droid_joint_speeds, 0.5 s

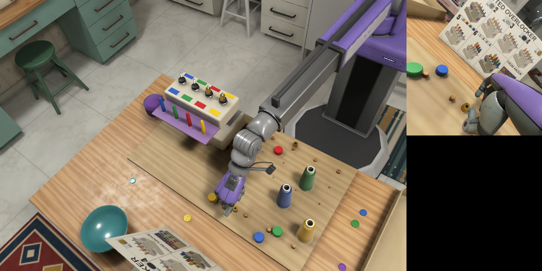R joints 3 85 274 8 -47 -14, 922 -17 51, 0 0 -100, 99 12 0, 12, tips 17 26 104, 18 69 105, 6 36 87, -9 31 78, -19 32 70. Torso joints 693. Base. Camera 1230 266 1037, -37 -45 -81, -65 75 -11

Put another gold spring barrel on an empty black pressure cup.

[0.00, -0.09, 0.010, 0.01, 0.09, -0.01, 0.87, 0.000, 0.000, 0.000, 0.000, 0.000, 0.000, 0.000, 0.000, 0.000, 0.000, 0.000, 0.000, 0.000, 0.000, 0.000, 0.000, 0.000, 0.000, 0.000]
